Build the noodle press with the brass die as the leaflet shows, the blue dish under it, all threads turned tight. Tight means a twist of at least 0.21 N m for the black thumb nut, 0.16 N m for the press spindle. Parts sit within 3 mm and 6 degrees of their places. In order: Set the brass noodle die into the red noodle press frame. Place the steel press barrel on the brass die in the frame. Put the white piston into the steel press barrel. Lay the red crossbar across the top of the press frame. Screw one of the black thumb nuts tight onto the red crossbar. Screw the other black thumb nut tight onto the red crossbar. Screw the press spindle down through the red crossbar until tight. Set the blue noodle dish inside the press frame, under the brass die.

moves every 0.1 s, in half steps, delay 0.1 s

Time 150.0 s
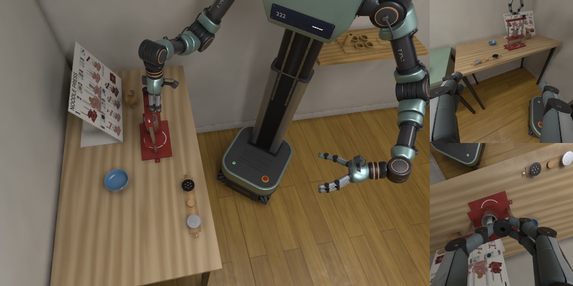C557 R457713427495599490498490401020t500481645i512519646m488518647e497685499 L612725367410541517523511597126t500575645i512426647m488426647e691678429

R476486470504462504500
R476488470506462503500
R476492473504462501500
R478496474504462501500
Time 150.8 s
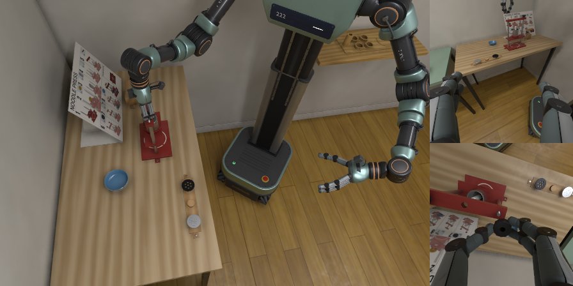C557 R448711415497600495551497414020t500481645i512519646m488518647e494676481 L612725367410541517523511597126t500575645i512426647m488426647e691678429

R489510491504464499500
R493512496504468499500
R497510500503474500500
R499508501503480500500
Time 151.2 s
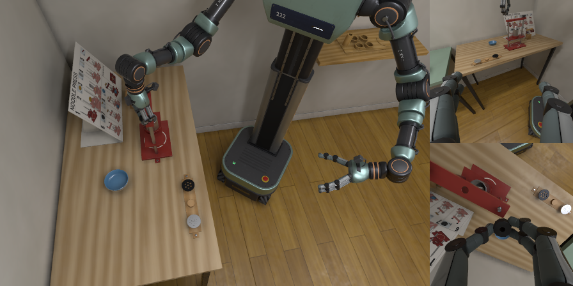C557 R445714413499600498572499431020t500481645i512519646m488518647e493672476 L612725367410541517523511597126t500575645i512426647m488426647e691678429

R500506503501486499500
R500502503501490499500
hold
R501500501500498500500
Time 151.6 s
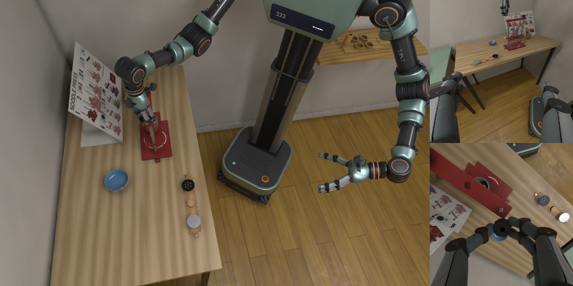C557 R445715413500600500577500437020t500481645i512519646m488518647e493671476 L612725367410541517523511597126t500575645i512426647m488426647e691678429

hold
hold
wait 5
R510500516
R517502526
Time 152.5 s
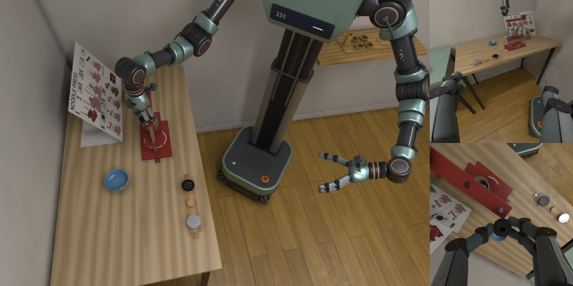C557 R446715414500600500577500437020t500481645i512519646m488518647e493672476 L612725367410541517523511597126t500575645i512426647m488426647e691678429

R518502527
R512500521
R507506513
R503510506
